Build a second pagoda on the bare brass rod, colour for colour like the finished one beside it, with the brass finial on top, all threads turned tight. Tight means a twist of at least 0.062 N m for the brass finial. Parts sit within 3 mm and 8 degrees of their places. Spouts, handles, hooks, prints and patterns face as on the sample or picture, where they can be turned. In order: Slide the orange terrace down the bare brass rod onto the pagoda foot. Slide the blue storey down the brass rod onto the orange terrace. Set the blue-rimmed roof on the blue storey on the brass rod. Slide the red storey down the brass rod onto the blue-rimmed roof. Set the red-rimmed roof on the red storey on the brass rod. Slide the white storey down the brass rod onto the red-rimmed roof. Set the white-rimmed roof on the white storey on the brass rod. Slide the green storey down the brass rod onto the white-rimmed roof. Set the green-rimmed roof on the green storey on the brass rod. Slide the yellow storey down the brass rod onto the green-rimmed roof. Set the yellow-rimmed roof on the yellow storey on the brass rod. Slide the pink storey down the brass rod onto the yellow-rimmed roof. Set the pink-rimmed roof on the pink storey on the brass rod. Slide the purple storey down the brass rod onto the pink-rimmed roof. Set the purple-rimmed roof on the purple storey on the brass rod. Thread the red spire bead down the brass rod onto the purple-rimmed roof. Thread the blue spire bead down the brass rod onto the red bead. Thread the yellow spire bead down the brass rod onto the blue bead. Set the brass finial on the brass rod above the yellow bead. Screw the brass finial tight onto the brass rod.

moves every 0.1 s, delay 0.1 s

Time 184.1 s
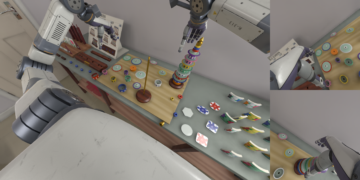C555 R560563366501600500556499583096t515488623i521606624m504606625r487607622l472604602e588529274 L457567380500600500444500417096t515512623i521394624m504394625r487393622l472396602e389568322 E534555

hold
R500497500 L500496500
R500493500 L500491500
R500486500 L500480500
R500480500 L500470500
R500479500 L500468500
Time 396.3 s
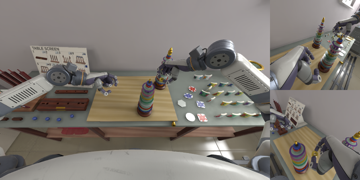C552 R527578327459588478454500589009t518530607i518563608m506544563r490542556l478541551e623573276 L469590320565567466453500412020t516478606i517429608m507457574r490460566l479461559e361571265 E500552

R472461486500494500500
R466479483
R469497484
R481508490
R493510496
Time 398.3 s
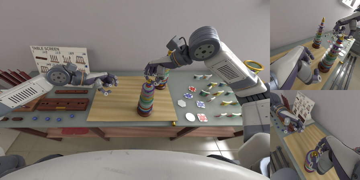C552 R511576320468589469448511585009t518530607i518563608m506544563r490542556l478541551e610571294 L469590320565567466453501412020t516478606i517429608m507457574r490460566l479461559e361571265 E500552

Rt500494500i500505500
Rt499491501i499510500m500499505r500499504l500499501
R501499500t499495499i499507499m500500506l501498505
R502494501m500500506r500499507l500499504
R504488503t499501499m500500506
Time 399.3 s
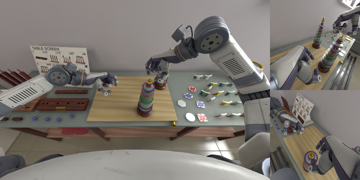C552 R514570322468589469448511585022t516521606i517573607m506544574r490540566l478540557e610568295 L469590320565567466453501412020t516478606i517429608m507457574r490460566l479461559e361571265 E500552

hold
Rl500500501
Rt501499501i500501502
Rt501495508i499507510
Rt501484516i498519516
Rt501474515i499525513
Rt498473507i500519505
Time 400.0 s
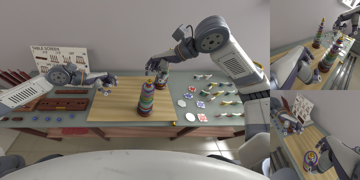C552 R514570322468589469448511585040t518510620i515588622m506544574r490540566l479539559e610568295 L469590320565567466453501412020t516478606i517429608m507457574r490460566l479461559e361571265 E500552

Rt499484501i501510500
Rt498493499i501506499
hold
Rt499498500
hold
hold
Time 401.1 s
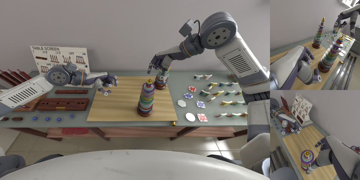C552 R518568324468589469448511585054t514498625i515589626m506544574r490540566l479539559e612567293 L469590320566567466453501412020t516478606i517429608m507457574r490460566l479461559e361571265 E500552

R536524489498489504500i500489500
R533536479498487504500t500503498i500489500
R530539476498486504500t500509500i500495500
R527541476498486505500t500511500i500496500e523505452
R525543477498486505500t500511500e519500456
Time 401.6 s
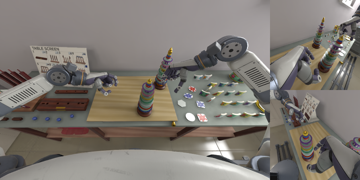C552 R536581317470586460432510572034t515509625i515574626m506544574r490540566l479539559e624572274 L469590320566567466453501412020t516478606i517429608m507457574r490460566l479461559e361571265 E500552

R524546479498486505500t500510500e515498461
R523547481498486504500t500501499i500495499
R521549482498485504500t500503500i500499500
R519549483498485504500t500503499i500497499
R519550484498485505500t501509499i501493499m500500498r500500498l500500498
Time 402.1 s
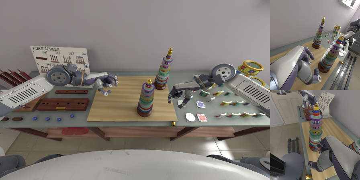C552 R547605307474583450416506554023t515519624i515571625m506544574r490540566l479539559e631573256 L469590320566567466453501412020t516478606i517429608m507457574r490460566l479461559e361571265 E500552

R519550484498486505500t500502500i500502500m499500500r500501500l500500501
R518549484499487504500m500500501
R516547485499488503500r500500501
R512544490499491502500
R507539494499494502500
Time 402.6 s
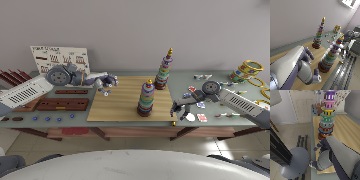C552 R556629299480579442406501534021t515522624i515572625m506544574r490540566l478539560e630578252 L469590320565567466453501412020t516478606i517429608m507457574r490460566l479461559e361571265 E500552

R503529498
R501519499
R500509500
R500503500
hold
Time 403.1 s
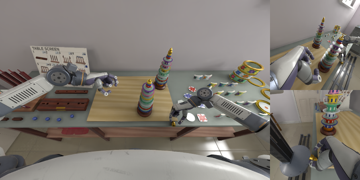C552 R558640298481578441405500530021t515522624i515572625m506544574r490540566l478539560e628584252 L469590320565567466453501412020t516478606i517429608m507457574r490460566l479461559e361571265 E500552

R500500500
hold
R500502500t500504500i500496500
R500507500
R500510500t500504500i500496500
R500511500t500504499m500500499r500500499l501500499
R500509500t500499500i500501500m499500500r500500499
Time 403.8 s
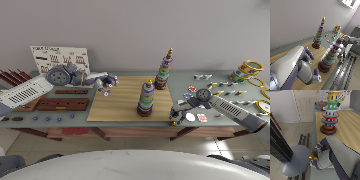C552 R558642298481579441405500530015t515525624i515569625m506544574r490540566l478539560e628585252 L469590320565567466453501412020t516478606i517429608m507457574r490460566l479461559e361571265 E500552

R500508500t500503499i500496499m500500499
R500507500t500502500i500496500m500500501r500500501
R500506500
R500505500t500502501i500497501
Rt500502501i500496500
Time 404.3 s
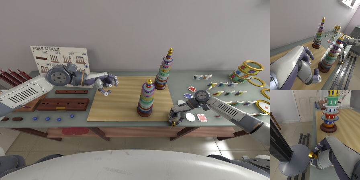C552 R558646298481579441405500530010t516529624i516565625m506543575r490540566l479539559e627587252 L469590320565567466453501412020t516478606i517429608m507457574r490460566l479461559e361571265 E500552

Rt499503500i500495500
Rt499505500i500494500
Ri500495500
Rt500501499i500498499
Rt501505498i501494498m500500498r500500499
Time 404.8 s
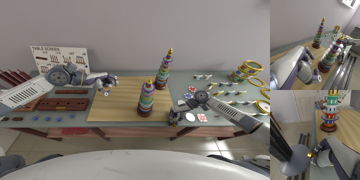C552 R558646298481579441405500530005t515532625i515560626m506543575r490540566l479539559e627588252 L469590320565567466453501412020t516478606i517429608m507457574r490460566l479461559e361571265 E500552

R500499500t501510497i502490496m500500497r500500497l500500497
R500494500502500499500t501512497i502489496m500500497
R499488500505500498500m500500497r500500497
R498483502509501497500t501508498i501494498m500500497r500500497l501500498
R496481506512502496500t501505499i500496499m500500497r500500497l500501498e509480496
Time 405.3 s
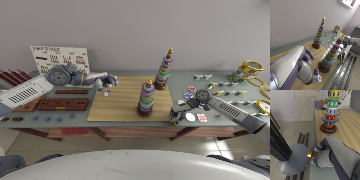C552 R558644298483581445405500530003t515533624i516558625m506544571r490540563l479540556e628586251 L469590320565567466453501412020t516478606i517429608m507457574r490460566l479461559e361571265 E500552

R493486517515503495500m500500497r500500497l500500498
R490493528517504494500m500500497r500501498l500501498
R488498534518506493500t501505499
R487498535518506493500
R487498533518506493500t501506498i501494498r500501499
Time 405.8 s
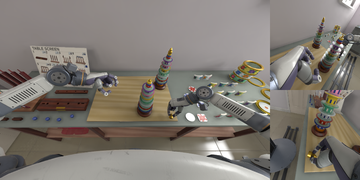C552 R554639310489595469407501537004t515532624i516559625m506544567r490541559l479541553e629582252 L469590320565567466453500412020t516478606i517429608m507457574r490460566l479461559e361571265 E500552

R488499530518506493500t501507498i501493498m500500499
R491500523518506491500t501508497i501492497m500501498r500501498l500500499
R493501516518505490500t501509497i502491497m500501497
R495501509517505489500t501510497i502490497r499501498l500501498
R496501506517504489500i501492497m500500498
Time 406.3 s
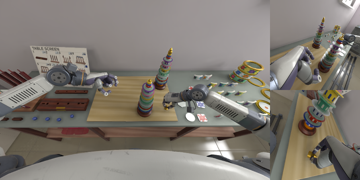C552 R550639323500600497411502545004t515533624i516558625m507545565r490542558l479541552e627585255 L469590320565567466453500412020t516478606i517429608m507457574r490460566l479461559e361571265 E500552

R497502504517504489500t501508498i501493498
R497502504517504489500t500504499i500496499m500499500
R497502504517505489500m500499502r500500501l500499501
R497502504517505489500r500500502l501499502
R497503504517505489500m500500502
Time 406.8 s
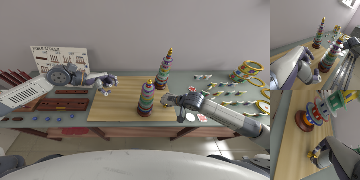C552 R549640326521594526415504553004t515533624i516559626m507544564r490542557l478541552e626588254 L469590320565567466453501412020t516478606i517429608m507457574r490460566l479461559e361571265 E500552

R497503504517504489500
R497502505518504489500
R497502505518505489500t501505499i501494498m500500501
R497503505518505489500
R497503505517504489500t501506499i501493498
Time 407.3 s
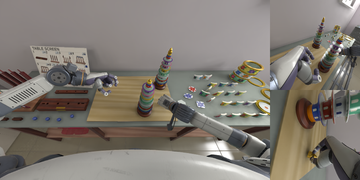C552 R548640329540578549421502561004t515532624i516558625m507544566r490542559l479541553e620600250 L469590320565567466453501412020t516478606i517429608m507457574r490460566l479461559e361571265 E500552

R498503504514504490500t501506499i501495499m500500499
R498502503511503493500t501505499i501496499
R499502502506502496500m499500500
R499503500t500503499i500496499m500500501
R498503498t500501500i500499500
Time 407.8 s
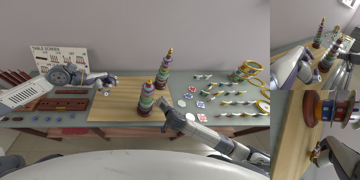C552 R547641331551562560424500565004t516533624i516559626m506544566r490542559l479541553e613609247 L469590320565567466453501412020t516478606i517429608m507457574r490460566l479461559e361571265 E500552

R497502497t500499500i500501500m501500500
R498501498497500502500t500497500i500503500
R500500499494500505500t500495500i499505500
R502498501491501509500t500490500i499513500m499500502r500500502l500499502
R502498502488502511500t500493500i499510500r500501503
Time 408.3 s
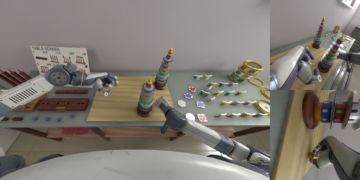C552 R546642330548567556424500565010t515528625i515563626m507544566r490542559l479541553e613609247 L469590320565567466453501412020t516478606i517429608m507457574r490460566l479461559e361571265 E500552

R502497503487502512500i500506500r500498505
R501498503486502513500i500501500m500500502l500500502
R502498503486502513500m500500502r500498503
R502499502486502513500m500500502r500500502l500500502
R502499502486501513500m500500502r500500502
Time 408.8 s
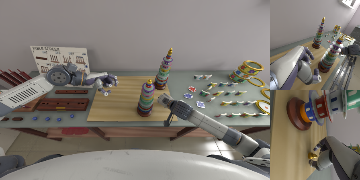C552 R547642331534586537426499568020t515522624i515571626m506544569r490540564l478540556e617603251 L469590320565567466453501412020t516478606i517429608m507457574r490460566l479461559e361571265 E500552

R502498502486501513500m500500502l500500502
R503499503486502513500m500500502
R502499502486502513500m500500502l501500501
R502499502486502513500m500500502
R502499503487501512500m500500502l501499501
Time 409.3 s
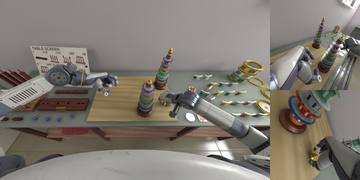C552 R547642331514598515428499570020t515522624i515572626m506544572r490540566l478540559e621597254 L469590320565567466453501412020t516478606i517429608m507457574r490460566l479461559e361571265 E500552

R502500502489501511500
R501500502491501508500
R501500500495501505500
hold
hold
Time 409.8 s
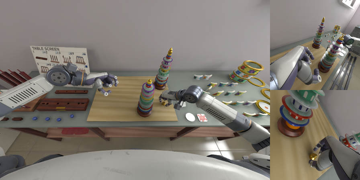C552 R547642331500600500430500571020t515522624i515572626m506543574r490540566l479539559e622595256 L469590320565567466453501412020t516478606i517429608m507457574r490460566l479461559e361571265 E500552

hold
R501503501
R503505502t500505500i500493500
R502506502
R501505501t500505500i500492499
R500504500t500505500i501492500
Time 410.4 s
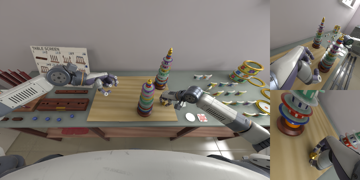C552 R548643332500600500430500571016t515525624i515568626m506543574r490540566l479539559e622595255 L469590320565567466453501412020t516478606i517429608m507457574r490460566l479461559e361571265 E500552

Rt500504500
Rt500503499i500496499
Rt501509497i501492496m500500498r500500498l500500498
Rt501514496i502487495m500500497r500500497
R500500500t501515496i502487495m500500497r500500497l501500497
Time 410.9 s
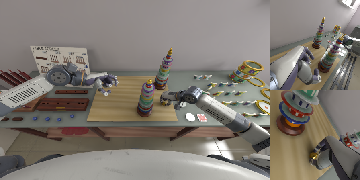C552 R548644332500600500430500571010t515528624i515562626m506544574r490540566l479539559e622595255 L469590320565567466453501412020t516478606i517429608m507457574r490460566l479461559e361571265 E500552

Ri502486496m500500497r500500497l501501497
R500496500m500500497r500500497
R500490500m500500497r500500497l500500498
R500479500500499500500m500500497r500500497l500500498
R502467498500496500500
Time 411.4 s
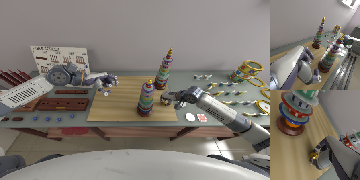C552 R548643332500600500430500571009t515529624i515562626m507544569r490540561l479540555e622594255 L469590320565567466453501412020t516478606i517429608m507457574r490460566l479461559e361571265 E500552

R504456497500492500500m500500497r500501497l500501498
R506448494500488500500
R507443493500485500500m500500497l500501498
R507441492499484500500
R503441493499483500500m500501498r500501499l500501499
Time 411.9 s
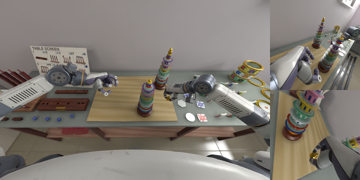C552 R550621330500600501420499560009t515529624i515562626m507544565r490541557l478541552e627584258 L469590320565567466453501412020t516478606i517429608m507457574r490460566l479461559e361571265 E500552

R498440493500483500500
R491441493500483500500
R484444493499483500500r499502499
R477445494499483500500
R472447495500483500500
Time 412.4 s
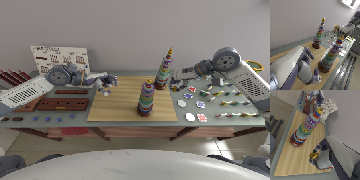C552 R548592326500600500406500535010t515529624i515562626m507545563r490542556l478542551e625578269 L469590320565567466453501412020t516478606i517429608m507457574r490460566l479461559e361571265 E500552

R469449494500484500500
R468450494499484500500
R464454493499485500500
R457463493500488500500
R452476492500492500500
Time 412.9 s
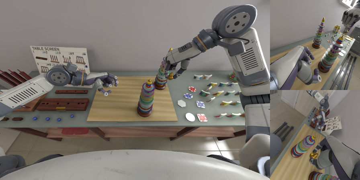C552 R535569323500600500401500511010t515529624i515562626m507545563r490543556l478542551e610572294 L469590320565567466453500412020t516478606i517429608m507457574r490460566l479461559e361571265 E500552

R450490492500496500500
R459503493
R476511496
R491511498
R499507499
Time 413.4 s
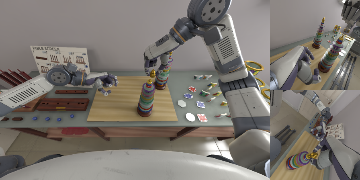C552 R513562320501600500400501501010t515529624i515562626m507545563r490543556l478542551e595568307 L469590320565567466453501412020t516478606i517429608m507457574r490460566l479461559e362571265 E500552

R500502500
hold
hold
Re509489497
Re519477493
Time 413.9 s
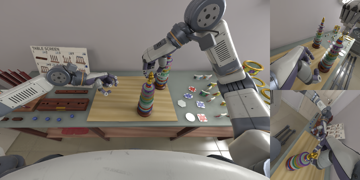C552 R512564320500600500400500501010t515529624i515562626m507545563r490543556l478542551e595569307 L469590320565567466453501412020t516478606i517429608m507457574r490460566l479461559e361571265 E500552

Re523466490
Re521464489
Re520465488
Re517465488 Le500502500
Re513465488
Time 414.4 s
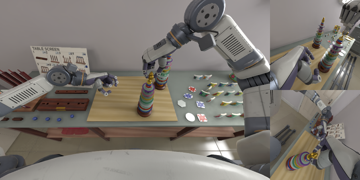C552 R512564320500600500400500501010t515529624i515562626m507545563r490543556l478542551e604555302 L469590320565567466453501412020t516478606i517429608m507457574r490460566l479461559e361571265 E500552

Re512465487
Re510467487
Re507467487
Re505467487
Re504466486
